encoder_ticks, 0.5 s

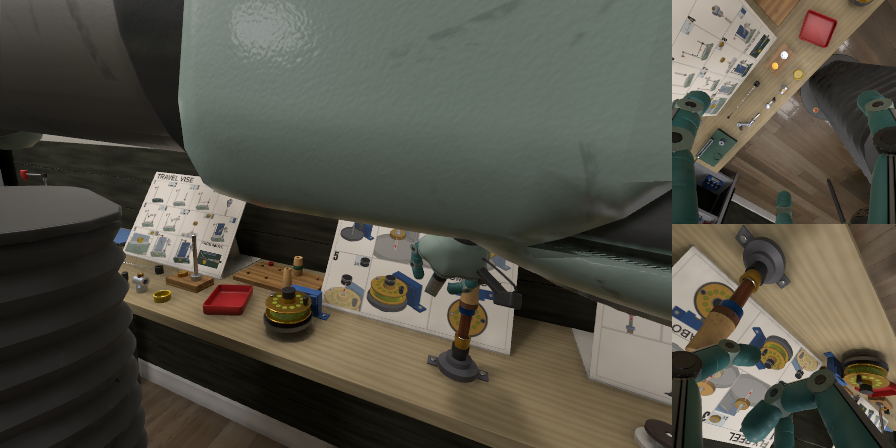R joints 84 70 -91 96 -98 59 57, 553 -370 166, 42 37 -83, -63 78 3, 40, tips 0 -32 138, -18 -10 95, -27 16 147. L joints 130 50 -90 108 -109 142 -81, 371 255 458, 0 0 -100, 0 -100 0, 142, tips 0 82 147, 71 -41 147, -71 -41 147. Torso joints 353. Base. Camera 102 -532 378, 75 62 -24, 65 -76 5
3000,2847,1008,3142,934,2719,2701,40,0,-32,138,-18,-10,95,-27,16,147,3531,2617,1022,3278,802,3660,1131,142,0,82,147,71,-41,147,-71,-41,147,353,0,0,2048

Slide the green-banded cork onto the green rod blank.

3017,2681,975,3251,690,2738,3127,41,0,-32,138,-18,-11,95,-28,16,146,3535,2616,1021,3275,802,3663,1128,142,0,82,147,71,-41,147,-71,-41,147,351,0,0,2048
